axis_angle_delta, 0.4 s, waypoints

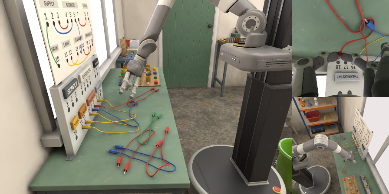R 685 -105 73, 52 12 -85, -12 99 7, 5, tips 0 -17 158, 30 112 167, 0 11 159, -30 111 167. Camera 622 925 479, -5 -91 -41, -100 7 -4

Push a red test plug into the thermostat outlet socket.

position: 2.3 5.2 1.0; rotation: 0.00 0.19 -0.98 3.7; gripper: 0.0; thumb: 0.0 1.2 -0.6; index: 0.0 -0.6 0.4; middle: 0.0 -1.7 -0.9; ring: 0.0 -0.5 0.4
